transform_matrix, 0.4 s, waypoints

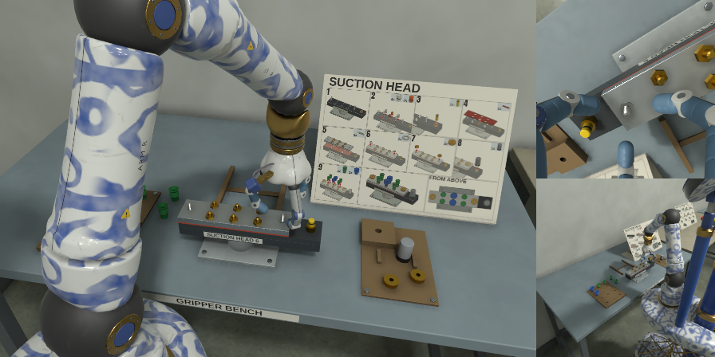R 377 -236 957, -1 0 -100, 94 34 0, 58, tips 0 -36 139, 33 19 141, -33 19 141. Base. Camera -243 -196 1494, 81 -1 -59, 0 -100 1
matrix: -0.340 0.940 -0.006 0.377 0.940 0.340 0.003 -0.236 0.005 -0.005 -1.000 0.957; gripper: 0.058; thumb: 0.000 -0.036 0.139; index: 0.033 0.019 0.141; middle: -0.033 0.019 0.141
base: 0.000 0.000 0.000

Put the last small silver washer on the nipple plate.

matrix: -0.360 0.931 -0.069 0.378 0.930 0.363 0.049 -0.305 0.070 -0.047 -0.996 0.990; gripper: 0.072; thumb: 0.000 -0.044 0.146; index: 0.039 0.022 0.147; middle: -0.039 0.022 0.147
